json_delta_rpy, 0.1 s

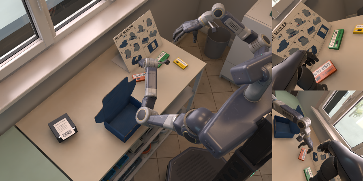R 562 -142 338, 8 16 -98, 48 86 18, 96, tips 15 -12 123, 21 105 124, 4 106 125, -12 107 122, -27 101 104. L 645 45 101, 0 0 -100, -93 38 0, 72, tips 15 -3 124, 21 -91 125, 4 -91 125, -12 -91 121, -27 -91 109. Base. Camera -196 712 1458, 46 -32 -83, -56 -83 1

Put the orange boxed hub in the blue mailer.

{"left": {"position": {"x": 1.0, "y": 2.1, "z": -0.3}, "rotation": {"roll": 0.0, "pitch": 0.0, "yaw": 1.3}, "grip": 0.84}}
